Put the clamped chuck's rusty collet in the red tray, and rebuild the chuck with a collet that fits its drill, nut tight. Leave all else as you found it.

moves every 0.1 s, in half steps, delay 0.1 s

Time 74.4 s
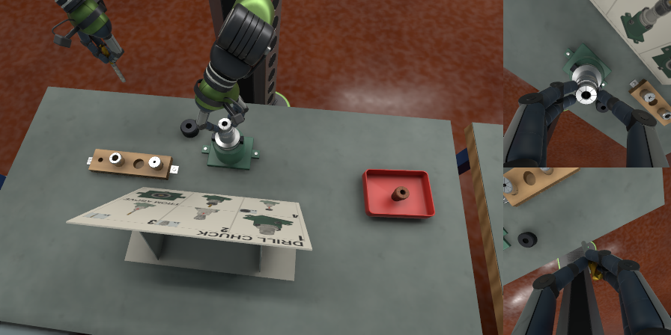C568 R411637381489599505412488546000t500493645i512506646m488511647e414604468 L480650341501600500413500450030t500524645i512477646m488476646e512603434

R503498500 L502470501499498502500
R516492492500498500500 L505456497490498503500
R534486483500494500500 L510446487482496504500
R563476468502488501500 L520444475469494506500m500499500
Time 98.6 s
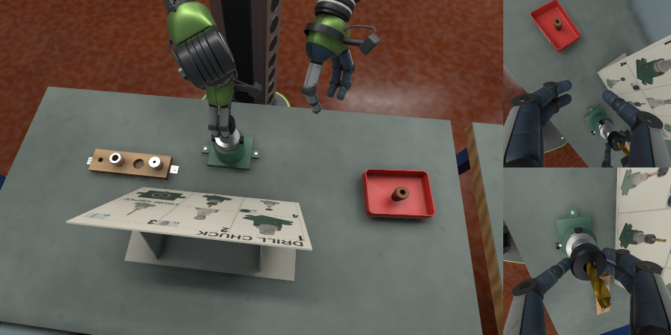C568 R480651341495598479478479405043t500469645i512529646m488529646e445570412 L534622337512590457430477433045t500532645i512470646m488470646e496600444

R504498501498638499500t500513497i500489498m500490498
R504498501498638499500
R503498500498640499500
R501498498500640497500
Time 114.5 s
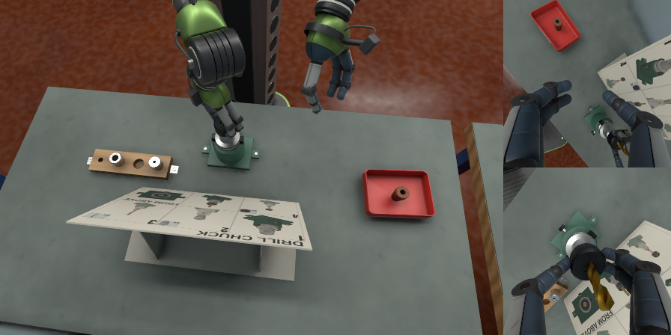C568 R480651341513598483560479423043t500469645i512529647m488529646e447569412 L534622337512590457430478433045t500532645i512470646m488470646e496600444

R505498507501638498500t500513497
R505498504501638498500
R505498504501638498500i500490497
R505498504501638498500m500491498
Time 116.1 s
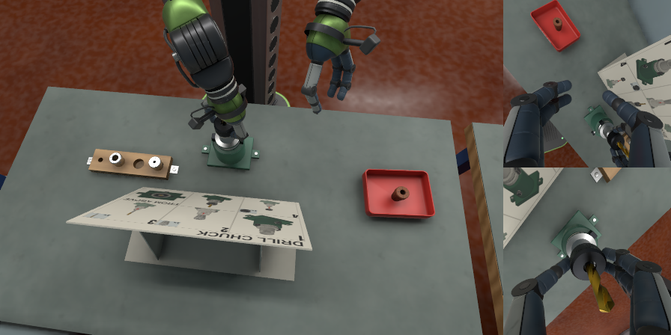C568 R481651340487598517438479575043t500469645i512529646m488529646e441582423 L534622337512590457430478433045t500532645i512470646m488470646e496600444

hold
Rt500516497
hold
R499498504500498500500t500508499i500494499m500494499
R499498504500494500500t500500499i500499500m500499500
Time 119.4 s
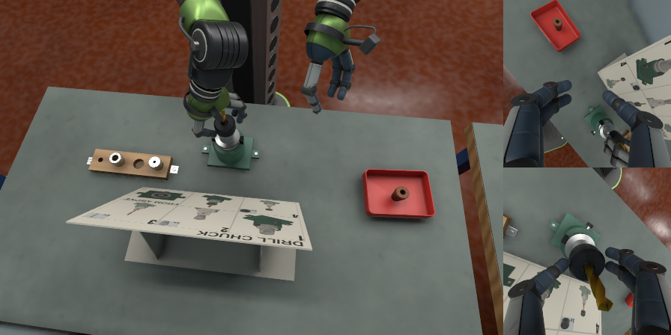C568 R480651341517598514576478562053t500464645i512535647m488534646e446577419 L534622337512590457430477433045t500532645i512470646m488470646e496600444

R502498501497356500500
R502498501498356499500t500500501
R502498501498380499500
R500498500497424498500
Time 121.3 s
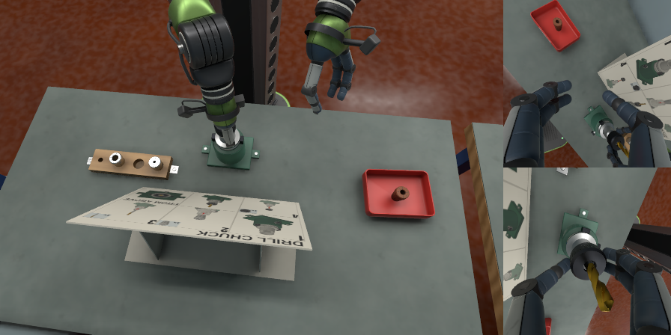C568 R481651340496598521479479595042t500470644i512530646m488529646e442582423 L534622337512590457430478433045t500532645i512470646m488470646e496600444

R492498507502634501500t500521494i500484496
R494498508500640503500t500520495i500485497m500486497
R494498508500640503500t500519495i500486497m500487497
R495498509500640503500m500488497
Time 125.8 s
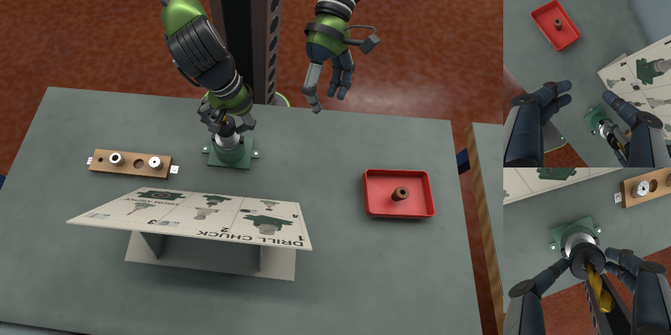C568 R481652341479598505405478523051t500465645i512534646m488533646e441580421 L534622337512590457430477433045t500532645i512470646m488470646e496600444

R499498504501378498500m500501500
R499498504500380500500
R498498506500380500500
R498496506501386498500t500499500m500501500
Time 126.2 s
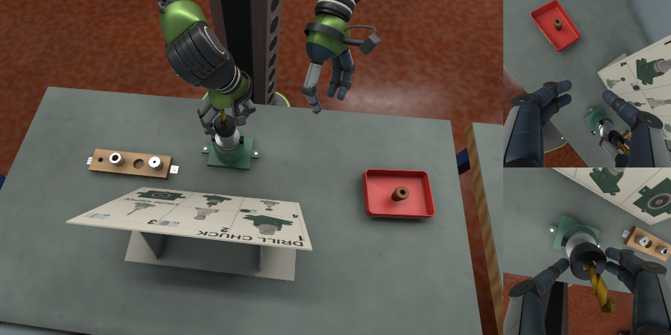C568 R481652341481598490413478457052t500465645i512534646m488534646e442577417 L534622337512590457430477433045t500532645i512470646m488470646e496600444

R499496507501418498500m500501501
R501496506501454498500
hold
hold
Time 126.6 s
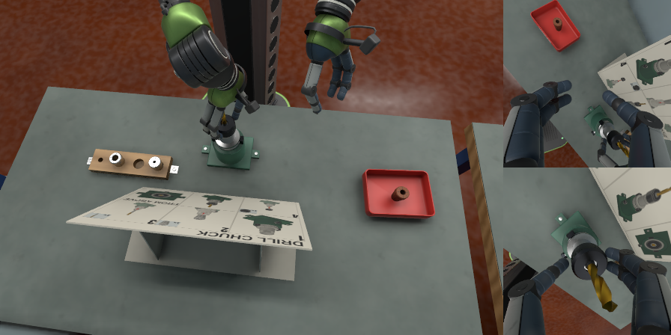C568 R481652342488598483440479423053t500464645i512534646m488535647e443574415 L534622337512590457430477433045t500532645i512470646m488470646e496600444

R499498502
hold
hold
hold
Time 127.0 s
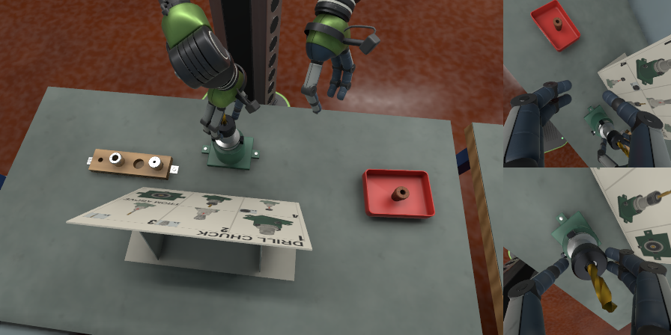C568 R481652341488598483440479422053t500464645i512534646m488535647e443573414 L534622337512590457430477433045t500532645i512470646m488470646e496600444

Rt500505501i500495501m500495500
hold
Rt500505500i500495500m500495500
Rt500506500i500499500m500499500
Rt500507498i500495499m500495499
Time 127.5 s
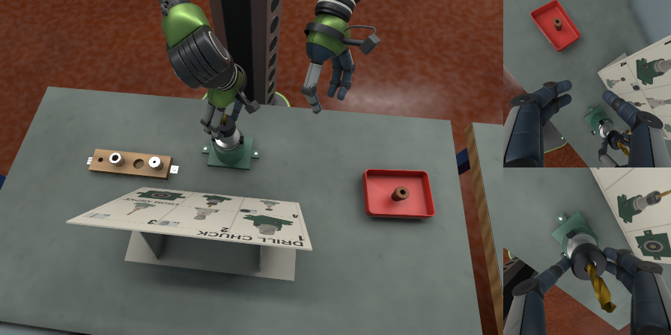C568 R481652341488598484440479423045t500469646i512532647m488532647e443573414 L534622337512590457430478433045t500532645i512470646m488470646e496600444

Rt500518495i500486497m500486497
Rt500527489i500477493m500477493
Rt500529488i500475492m500475492
R499498502500522500500i500474492m500475492
R500496500499560502500
R500496500499596502500
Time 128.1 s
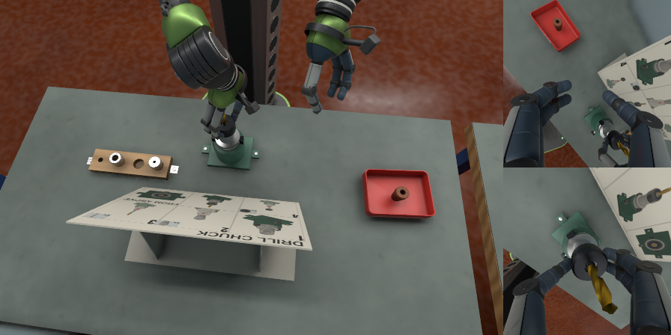C568 R481652341487598485436480426041t500472644i512530647m488530646e443573414 L534622337512590457430477433045t500532645i512470646m488470646e496600444

R500496500500618500500
R500498500498604499500
R500496503498568499500
hold
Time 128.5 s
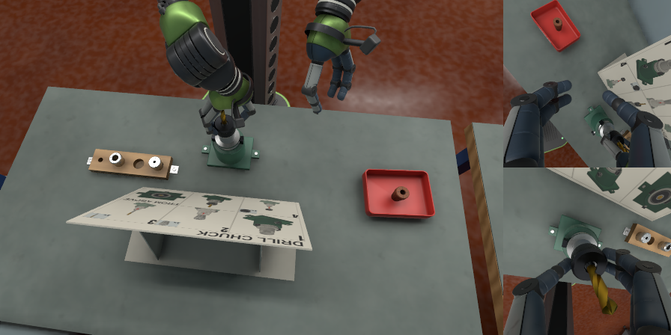C568 R481652341480598495406479474041t500471644i512530647m488530646e442576417 L534622337512590457430477433045t500532645i512470646m488470646e496600444

R499496504
hold
hold
R498496503500534500500
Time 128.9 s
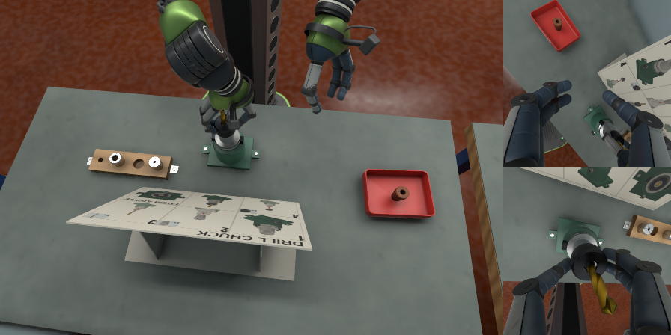C568 R481652341480598496404479481041t500471644i512530647m488530646e441578418 L534622337512590457430478433045t500532645i512470646m488470646e496600444

R499496502500564500500
R499498502500584500500
R499496502499584502500
R498498503499574502500
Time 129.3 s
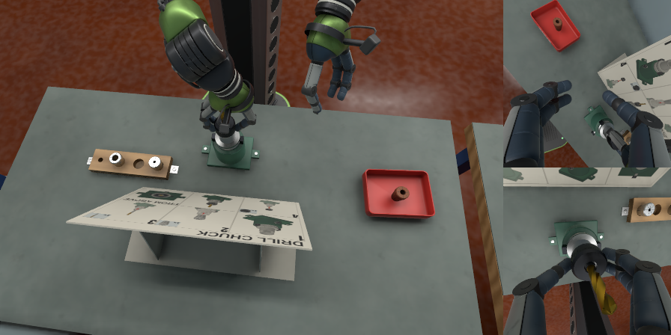C568 R481652341480598503403479512041t500471644i512529647m488530646e441579419 L534622337512590457430477433045t500532645i512470646m488470646e496600444

R499498504499560502500
R499498507499540502500
hold
hold
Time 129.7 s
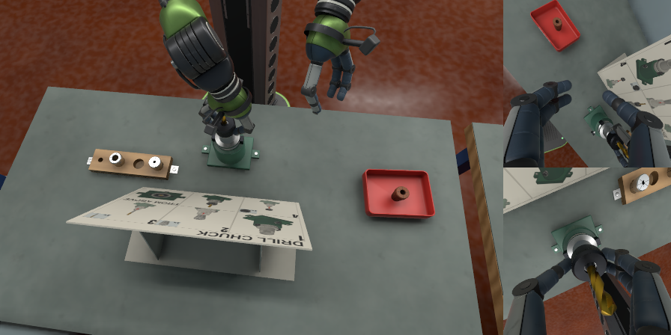C568 R481652340481598508410480539041t500471644i512528647m488530647e441580421 L534622337512590457430478433045t500532645i512470646m488470646e496600444

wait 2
Rt500522493i500483495m500481495
Rt500508499i500494499m500493499
Rt500499500i500501500m500501500
Rt500498500i500502500m500502500
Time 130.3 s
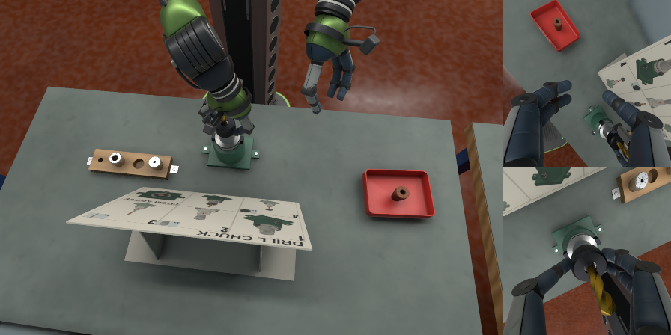C568 R481652340481598508411480541043t500470645i512529647m488531647e441580421 L534622337512590457430478433045t500532645i512470646m488470646e496600444

Rt500497500i500503500m500503500
Rt500497500i500503500m500504500
R499500504500502500500t500494501i500507500m500505500
Ri500506500
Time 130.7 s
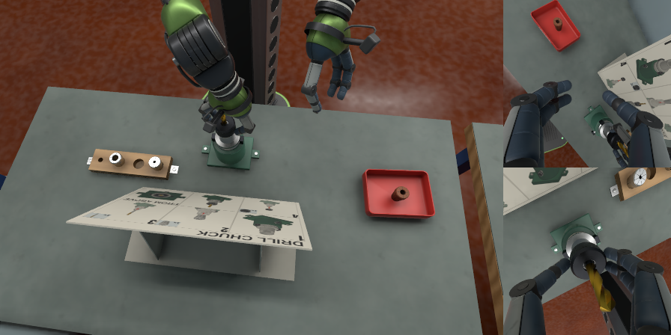C568 R481652341481598509412479543050t500466645i512533647m488534647e441581422 L534622337512590457430477433045t500532645i512470646m488470646e496600444

R499498502i500504500m500502500
Rt500499500
R500494503
R500482503
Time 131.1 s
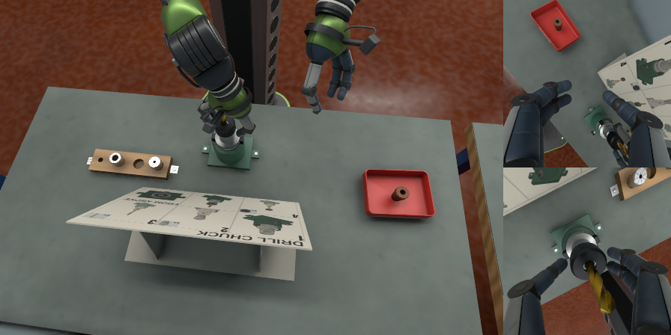C568 R481652341481598509412479543058t500462646i512537647m488537647e441581422 L534622337512590457430478433045t500532645i512470646m488470646e496600444

R499464504
R498440503
R498422503
R499402502
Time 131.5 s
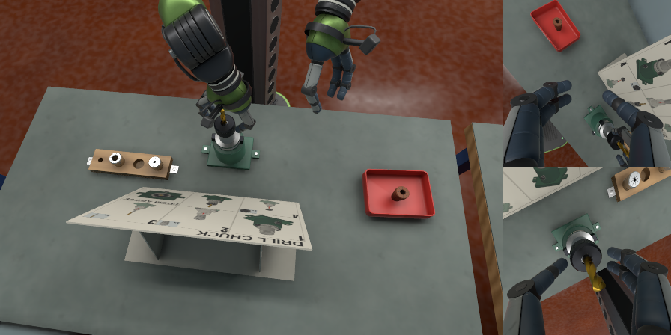C568 R481645341481598509412479543057t500462645i512537647m488537647e441581422 L534622337512590457430477433045t500532645i512470646m488470646e496600444

R499392504498500499500
R494400508489500494500
R483420515478498485500
R471444523469498481500
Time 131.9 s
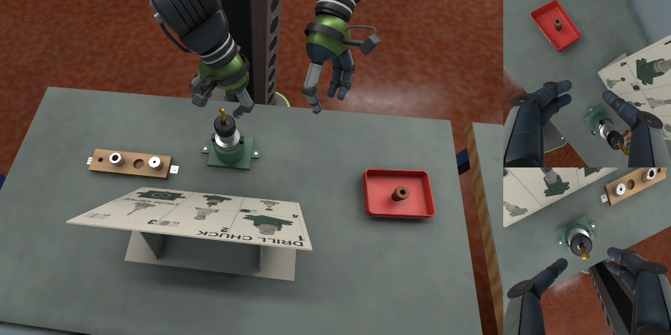C568 R481629341483598506412483544057t500462645i512537647m488537647e440582423 L534622337512590457430477433045t500532645i512470646m488470646e496600444

R461458530465498477500
R452470536460498476500
R446476539460498476500
R437480544460498476500
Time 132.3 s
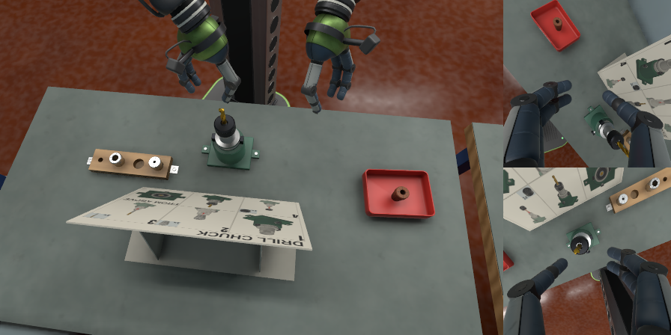C568 R475622345496599485410503544057t500462645i512537647m488537647e432592436 L534622337512590457430477433045t500532645i512470646m488470646e496600444

R429482548460498476500
R415484556461498479500
R404484564464498481500
R396486571471500488500
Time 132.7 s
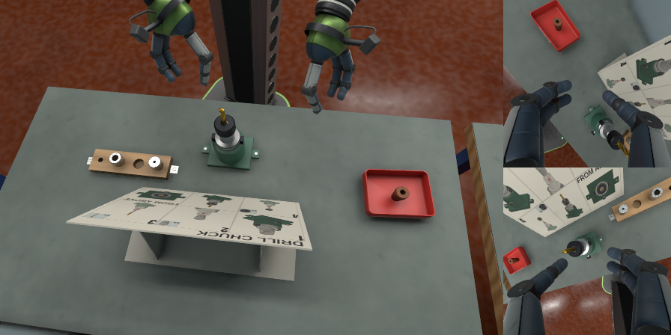C568 R463619352509593463412525540057t500462645i512537647m488537647e422601455 L534622337512590457430477433045t500532645i512470646m488470646e496600444

R394490569479500494500
R410494559487500500500
R434496545
R462498526498502503500
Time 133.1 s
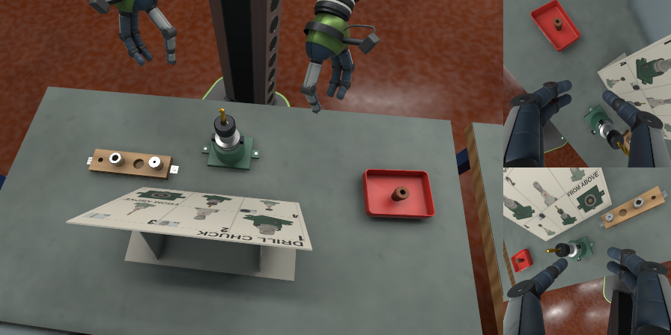C568 R447617362513587453413532536057t500462645i512537647m488537647e416604474 L534622338512590457430477433045t500532645i512470646m488470646e496600443

hold
hold
hold
hold
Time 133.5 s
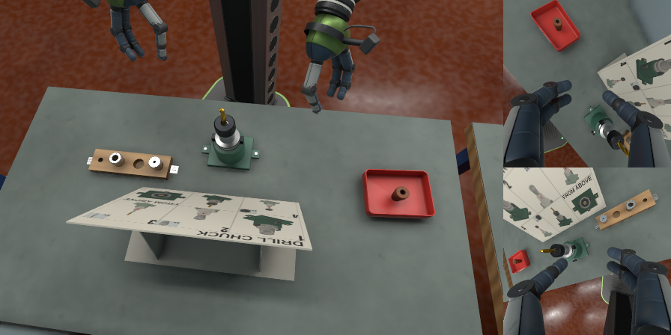C568 R444617364512587452412532536057t500462645i512537647m488537647e415604478 L534622337512590457430477433045t500532645i512470646m488470646e496600444

hold
hold
hold
hold
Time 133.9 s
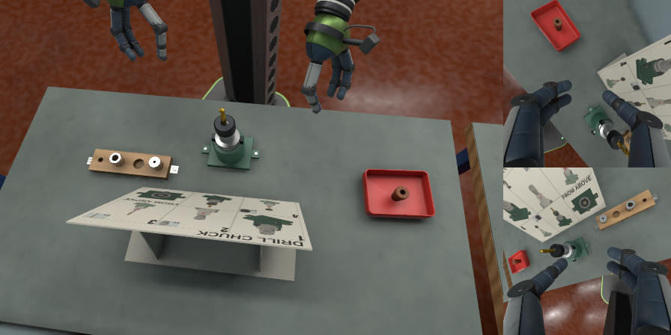C568 R443617364512587452412532536057t500462645i512537647m488537647e415604478 L534622337512590457430477433045t500532645i512470646m488470646e496600444

hold
hold
hold
hold
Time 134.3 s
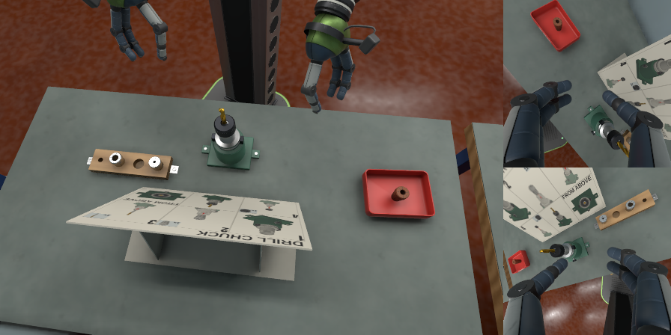C568 R444617364512587452412532537057t500462645i512537647m488537647e415604478 L534622337512590457430477433045t500532645i512470646m488470646e496600444

done
